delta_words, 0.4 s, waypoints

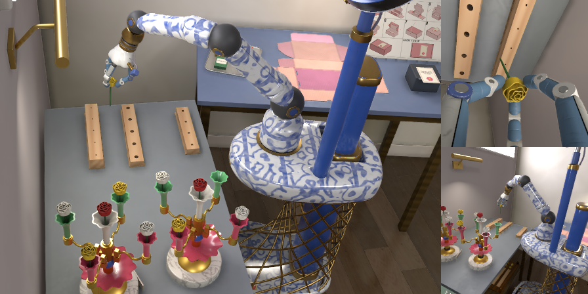R -259 1224 1624, -37 93 -5, -93 -37 -4, 30, tips 0 -23 147, 19 11 147, -21 12 146. Base. Camera 1489, 7 68 73, 100 -10 0

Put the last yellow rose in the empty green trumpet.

R right 90 up 52 near 108 tipaway 0 close 15t500504499i495497498m504498498
